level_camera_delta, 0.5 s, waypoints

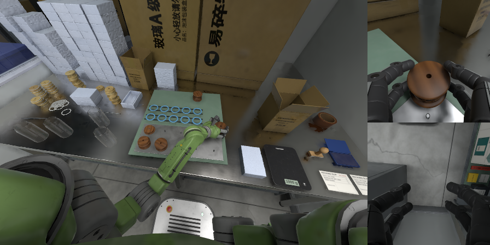R 503 792 -60, 0 100 0, 5 0 100, 57, tips 18 -37 147, 18 37 147, -18 37 147, -18 -37 147. L 214 574 418, 69 47 56, 63 1 -78, 46, tips 18 31 147, 18 -31 147, -18 -34 147, -18 34 147. Base. Camera 1405, 0 79 61, 100 0 0

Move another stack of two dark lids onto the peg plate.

R500500500500500500501t500501500i500500500m500500500r500500500 L485503488500500499501t500500500i500500500m500525494r500475494 B500500500
